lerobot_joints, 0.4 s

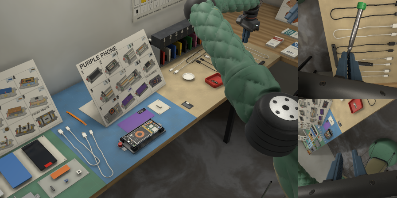R joints 94 63 -85 108 -49 72 32, 712 -244 369, -11 70 -71, 12 -70 -71, 22. L joints 100 3 -112 66 108 -75 160, 896 -168 176, -1 0 -100, 98 20 -1, 4. Torso joints 733. Base. Camera -393 698 994, 75 -20 -64, -26 -96 0
{"right_j1.pos": 94.0, "right_j2.pos": 63.1, "right_j3.pos": -84.8, "right_j4.pos": 107.9, "right_j5.pos": -49.0, "right_j6.pos": 71.6, "right_j7.pos": 31.9, "right_grip.pos": 20, "left_j1.pos": 100.0, "left_j2.pos": 2.9, "left_j3.pos": -112.0, "left_j4.pos": 66.4, "left_j5.pos": 108.5, "left_j6.pos": -74.5, "left_j7.pos": 160.4, "left_grip.pos": 3, "t1.pos": 732.8, "forward.pos": 0.0, "left.pos": 0.0, "turn_left.pos": 0.0}

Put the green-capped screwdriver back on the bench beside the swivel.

{"right_j1.pos": 94.0, "right_j2.pos": 63.0, "right_j3.pos": -84.8, "right_j4.pos": 107.9, "right_j5.pos": -49.0, "right_j6.pos": 71.5, "right_j7.pos": 31.9, "right_grip.pos": 20, "left_j1.pos": 95.2, "left_j2.pos": 1.2, "left_j3.pos": -114.8, "left_j4.pos": 64.0, "left_j5.pos": 105.4, "left_j6.pos": -70.0, "left_j7.pos": 162.2, "left_grip.pos": 0, "t1.pos": 732.7, "forward.pos": 0.0, "left.pos": 0.0, "turn_left.pos": 0.0}
